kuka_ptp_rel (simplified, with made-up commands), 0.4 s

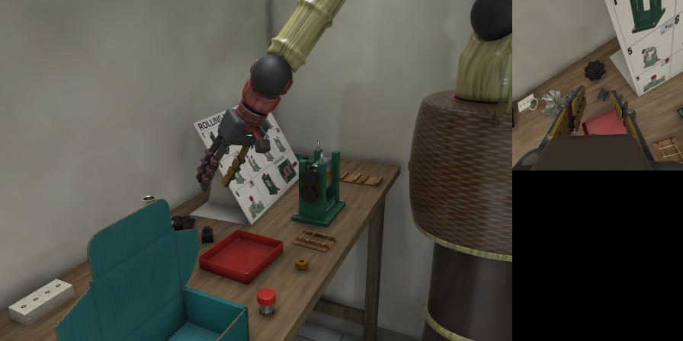R joints -48 7 80 54 -58 27 124, 549 421 163, 54 3 -84, -36 -90 -27, 52. Torso joints 383. Camera -4 1128 490, 50 -80 -33, -85 -52 -5

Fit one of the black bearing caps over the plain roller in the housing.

PTP_REL {A1 -2.00, A2 21.88, A3 -14.87, A4 -11.07, A5 16.22, A6 17.17, A7 -0.51}
